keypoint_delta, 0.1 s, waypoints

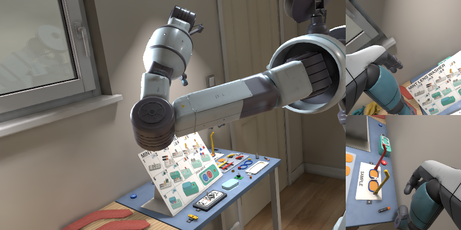R 183 599 1913, -5 100 2, -95 -5 -30, 16, tips 24 32 133, 26 84 135, 9 54 93. L -33 180 1259, 0 100 0, 73 0 -68, 119, tips 22 14 152, 30 -130 154, 6 -130 154. Base. Camera 740, -3 24 97, 99 14 0

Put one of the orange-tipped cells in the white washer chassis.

R493569505501501509498501493t500500500i500500500m500500501 L500500500501500499501501499 B500500500
